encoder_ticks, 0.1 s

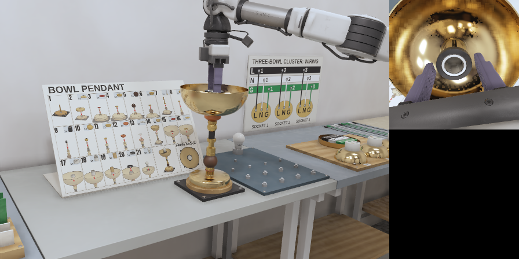R joints -87 102 85 61 82 100 139, 603 524 283, -1 0 -100, -91 42 1, 60. Torso joints 650. Base. Camera -248 1183 425, 80 -56 -23, -57 -82 4
1063,3210,3016,2746,2978,3191,3627,60,650,0,0,2048

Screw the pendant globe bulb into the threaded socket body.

1068,3222,3011,2736,2971,3202,3624,66,650,0,0,2048
